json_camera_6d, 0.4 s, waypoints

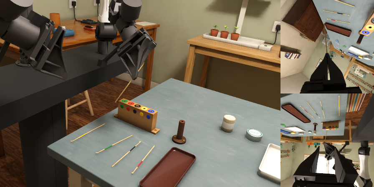R -188 -48 599, 62 31 72, -59 -41 69, 45. L -18 -50 732, 34 77 -54, 55 31 78, 2. Camera 453, 9 -91 -41
{"right": {"position": [-0.188, -0.048, 0.599], "rotation": [-0.508, 0.859, 0.070, -0.595, -0.408, 0.693], "gripper": 0.045}, "left": {"position": [-0.018, -0.050, 0.732], "rotation": [-0.763, 0.563, 0.317, 0.549, 0.307, 0.777], "gripper": 0.002}}

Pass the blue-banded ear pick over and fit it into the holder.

{"right": {"position": [-0.188, -0.048, 0.599], "rotation": [-0.507, 0.859, 0.070, -0.594, -0.407, 0.694], "gripper": 0.045}, "left": {"position": [0.024, -0.058, 0.756], "rotation": [-0.405, 0.702, 0.586, 0.838, 0.030, 0.544], "gripper": 0.000}}
